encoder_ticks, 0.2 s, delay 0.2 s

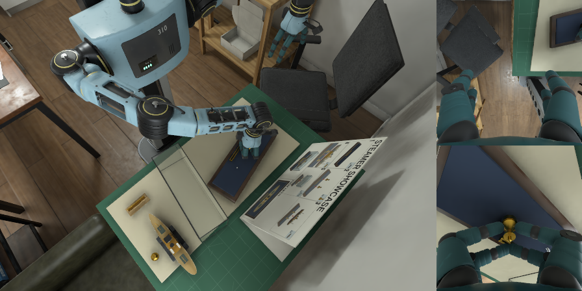R joints 86 -10 -106 52 97 -82 98, 488 69 857, -6 -8 -99, 80 -59 0, 13, tips 19 -14 108, 19 15 108, -19 5 107, -19 -5 108. L joints 148 81 -126 116 106 -105 124, 378 366 1084, 0 0 -100, 0 -100 0, 112, tips 19 66 131, 19 -66 131, -19 -66 131, -19 66 131. Torso joints 684. Base. Camera 702 -278 1687, -32 30 -90, 69 72 0
3030,1932,847,2635,3155,1118,3160,13,19,-14,108,19,15,108,-19,5,107,-19,-5,108,3728,2972,609,3362,3256,850,3456,112,19,66,131,19,-66,131,-19,-66,131,-19,66,131,684,0,0,2048

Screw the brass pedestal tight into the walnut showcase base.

3027,1939,849,2634,3206,1155,3809,0,19,-3,100,19,-1,95,-19,-9,94,-19,9,95,3728,2970,609,3361,3257,850,3457,112,19,66,131,19,-66,131,-19,-66,131,-19,66,131,683,0,0,2048
